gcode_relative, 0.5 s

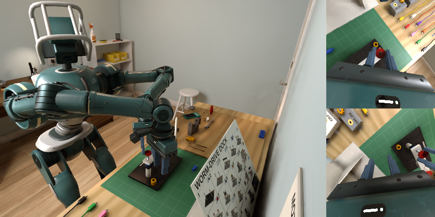R 587 -83 179, 1 0 -100, -92 40 -1, 38. L 472 3 137, 41 -46 -79, -75 -67 -1, 26. Base. Camera 859 -525 637, -47 77 -42, 85 53 3

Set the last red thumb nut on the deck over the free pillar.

T2 G91 G1 X1.3 Y-1.3 Z-11.8 A0.0 B0.0 C0.0 S0.0
